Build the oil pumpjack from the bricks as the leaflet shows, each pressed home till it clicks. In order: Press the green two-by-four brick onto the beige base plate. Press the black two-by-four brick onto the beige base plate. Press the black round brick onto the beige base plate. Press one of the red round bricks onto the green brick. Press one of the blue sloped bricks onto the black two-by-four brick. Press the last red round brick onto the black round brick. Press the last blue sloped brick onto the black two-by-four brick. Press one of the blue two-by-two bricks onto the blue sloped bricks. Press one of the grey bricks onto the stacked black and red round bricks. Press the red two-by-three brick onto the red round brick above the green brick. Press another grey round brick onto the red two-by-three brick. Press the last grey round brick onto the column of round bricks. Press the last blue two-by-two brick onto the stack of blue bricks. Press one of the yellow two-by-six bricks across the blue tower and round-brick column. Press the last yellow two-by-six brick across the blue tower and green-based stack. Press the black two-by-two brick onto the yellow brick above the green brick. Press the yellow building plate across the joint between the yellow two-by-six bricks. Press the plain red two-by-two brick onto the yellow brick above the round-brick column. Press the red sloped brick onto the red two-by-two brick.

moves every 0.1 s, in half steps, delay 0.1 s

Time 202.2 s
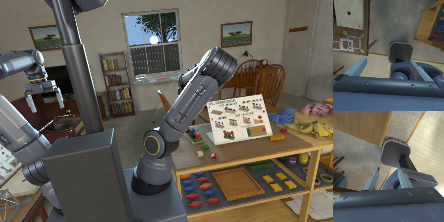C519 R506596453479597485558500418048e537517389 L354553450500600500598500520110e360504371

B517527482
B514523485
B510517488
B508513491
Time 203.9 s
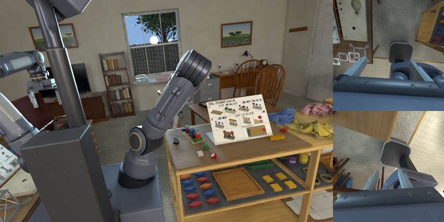C519 R495596462478597487552500414048e520517394 L343552469500600500599500513110e342504390

B544499497
B550499496
B555499496
B560499496
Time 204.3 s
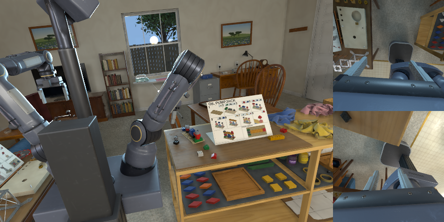C519 R493596481478597487551500414048e517517412 L341552489500600500599500512110e340504409

B564499495
B567499495
B569499495
B573499495
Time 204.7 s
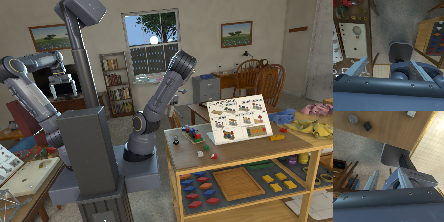C519 R491596507477597487550500413048e515517437 L339552518500600500599500511110e337504437

B574499494
B574499494
B574499495
B573499495
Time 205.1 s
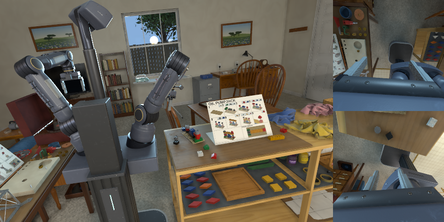C519 R490596538477597488548500412048e512517466 L338553551500600500600500509110e334504469

B571499495
B571499495
B567499495
B565499495
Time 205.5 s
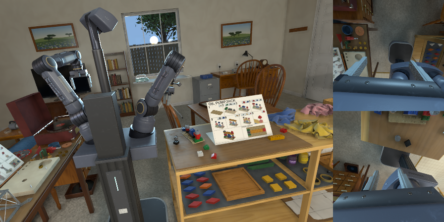C519 R488596567477597488547500412048e509517495 L337553582500600500600500508110e332504501

B560500496
B555500496
B551499496
B545499497
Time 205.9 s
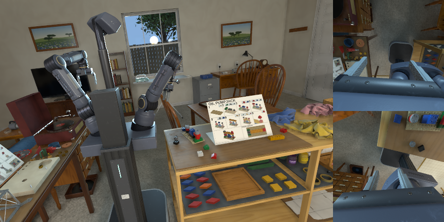C519 R487596591477597488546500411048e507517520 L336553608500600500600500507110e330504528

B538500497
B532500497
B525499498
B519499499
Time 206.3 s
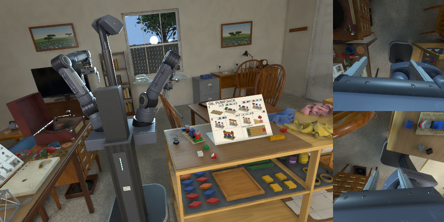C519 R487596606477597488545500411048e506517536 L336553625500600500600500506110e329504546

B512500499
hold
B501500500
B501500500
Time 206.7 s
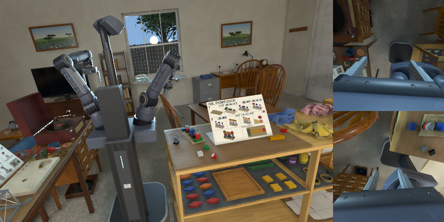C519 R487596610477597488545500411048e506517541 L336553629500600500600500506110e329504551

B502500500
B503500500
B504500500
B505500500
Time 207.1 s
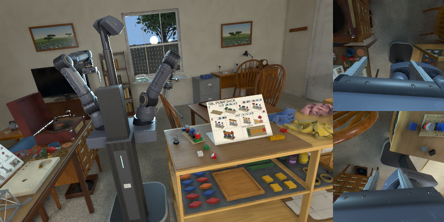C519 R487596611477597489545500411048e506517543 L336553630500600500600500506110e329504553

B506500500
B507500499
B508500499
B508500499
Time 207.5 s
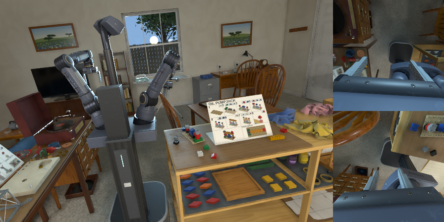C519 R487596613477597489545500411048e506517545 L336553633500600500600500505110e329504555

B509500500
B509500500
B509500499
B510500499
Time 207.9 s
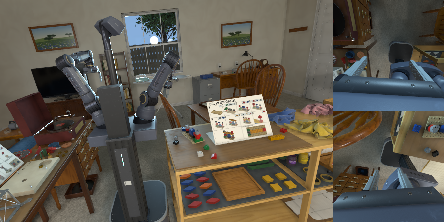C519 R487596617477597489545500411048e506517548 L336553637500600500600500505110e328504559

B511500499
B511500499
B511500499
B511500499
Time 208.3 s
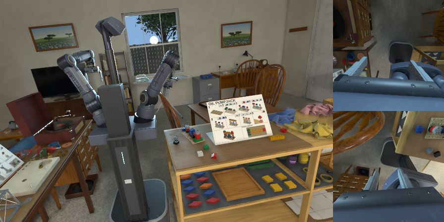C519 R487596621477597489544500410048e506517553 L336553641500600500600500505110e328504564

B511499499
B511499499
B511500500
B511500500
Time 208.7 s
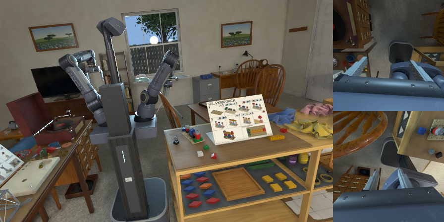C519 R487596626477597489544500410048e506517557 L336553646500600500600500505110e328504568

B510500499
B510500499
B509500499
B509500499
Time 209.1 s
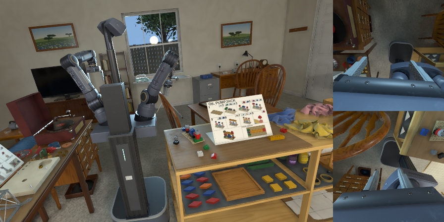C519 R487596630477597489544500410048e505517561 L336553651500600500600500505110e328504573

B508500500
B507500500
B506500499
B506500499
